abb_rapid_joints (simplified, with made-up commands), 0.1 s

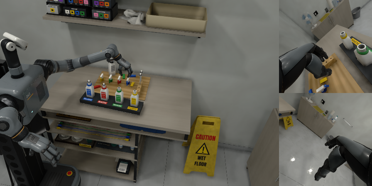R joints -32 78 67 135 92 -88 28, 390 -409 1210, 0 0 -100, 100 0 0, 96, tips 17 -13 122, 29 106 123, 6 107 125, -18 107 121. L joints 3 60 20 100 64 -77 -4, 532 546 1026, 2 2 -100, -100 7 -1, 37, tips 17 -20 124, 26 -74 125, 6 -73 125, -13 -40 66. Torso joints 680. Base. Camera 859 -987 2051, -11 79 -61, 99 16 4
T_ROB_R: MoveAbsJ [-32.0,78.0,66.8,135.2,92.2,-88.5,28.3], v10, fine, tool0;
T_ROB_R: g_MoveTo 96.0;
T_ROB_R: Set_thumb [16.8,-12.7,121.9];
T_ROB_R: Set_index [29.1,106.0,123.5];
T_ROB_R: Set_middle [5.6,107.0,124.6];
T_ROB_R: Set_ring [-18.0,106.8,121.1];
T_ROB_L: MoveAbsJ [3.2,60.4,19.5,99.8,63.6,-77.0,-4.3], v10, fine, tool0;
T_ROB_L: g_MoveTo 37.1;
T_ROB_L: Set_thumb [17.0,-19.8,123.7];
T_ROB_L: Set_index [26.0,-73.7,125.1];
T_ROB_L: Set_middle [5.6,-73.0,124.9];
T_ROB_L: Set_ring [-13.1,-39.9,66.3];
Set_torso [679.7];
Set_base [0.0,0.0,0.0];

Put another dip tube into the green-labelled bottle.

T_ROB_R: MoveAbsJ [-32.0,78.0,66.8,135.1,92.2,-88.5,28.3], v10, fine, tool0;
T_ROB_L: MoveAbsJ [13.0,61.8,12.1,87.6,59.9,-74.0,-2.3], v500, fine, tool0;
T_ROB_L: g_MoveTo 37.5;
T_ROB_L: Set_thumb [17.2,-19.2,123.7];
T_ROB_L: Set_index [25.6,-73.7,125.1];
T_ROB_L: Set_middle [5.6,-73.5,124.6];
T_ROB_L: Set_ring [-13.2,-40.0,66.0];
Set_base [0.1,0.0,0.0];
